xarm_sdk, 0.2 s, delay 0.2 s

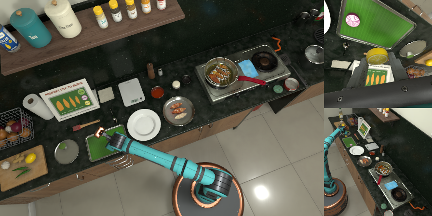R 495 568 209, 36 40 -84, -74 68 1, 42. Base. Camera 76 263 1498, 39 -5 -92, -25 -97 -6
arm.set_servo_cartesian([494.7, 567.7, 208.8, 179.6, 32.3, -132.7])
arm.set_gripper_position(324)
base.move(0.0, 0.0, 0.0)

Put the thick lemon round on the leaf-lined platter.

arm.set_servo_cartesian([483.5, 506.7, 118.5, 179.8, 32.3, -135.4])
arm.set_gripper_position(311)
base.move(-0.1, 0.1, 0.0)
